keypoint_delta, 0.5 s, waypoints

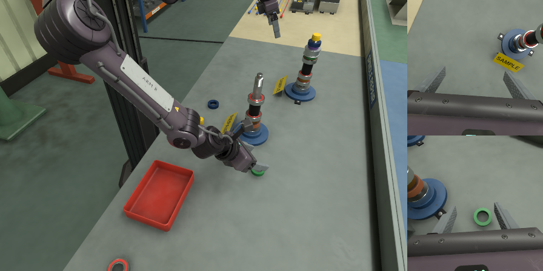R 148 606 509, 70 64 31, 41 0 -91, 71. L 274 456 1053, 34 94 1, 2 0 -100, 110. Base. Camera 1477, -1 71 70, 100 1 0

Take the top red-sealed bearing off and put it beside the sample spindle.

R463378625499500500499500500 L499500500501499501501500501 B500500500
